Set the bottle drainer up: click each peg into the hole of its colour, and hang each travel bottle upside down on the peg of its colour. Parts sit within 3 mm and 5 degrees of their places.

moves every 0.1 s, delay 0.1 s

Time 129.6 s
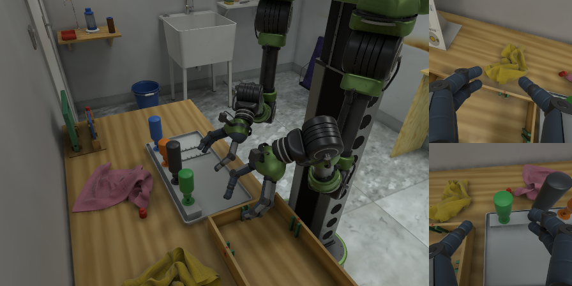C535 R496647438430563466456499590087t500447645i512551647m488551646e551662538 L514631374443571459442500581056t500537645i512464646m488464646e587659426

hold
hold
hold
hold
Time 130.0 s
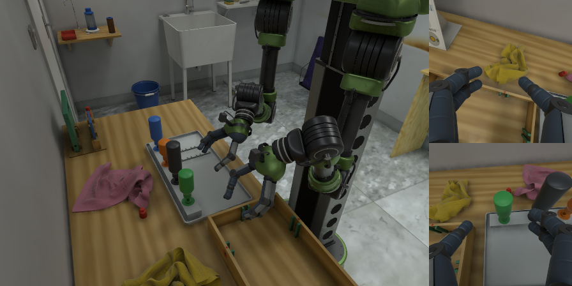C535 R496647438430563466456499590087t500447645i512551647m488551646e551662538 L514631374443571459442500581056t500537645i512464646m488464646e587659426

done
